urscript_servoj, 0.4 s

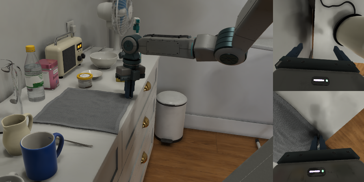R joints 12 42 69 44 -84 30, 509 -601 815, 5 5 -100, -70 -71 -7, 7. L joints 42 22 63 17 -105 -10, 685 464 958, 0 0 -100, 0 -100 0, 110. Torso joints 862. Camera 274 368 1266, 19 -90 -40, -98 -22 3
servoj([0.2076, 0.7272, 1.1992, 0.7737, -1.4629, 0.5250]) # right
rq_move(239) # right
servoj([0.7244, 0.3863, 1.0911, 0.2965, -1.8407, -0.1818]) # left
rq_move(0) # left
set_torso([0.862])

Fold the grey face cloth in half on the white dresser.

servoj([0.2090, 0.7253, 1.1949, 0.7729, -1.4624, 0.5226]) # right
rq_move(255) # right
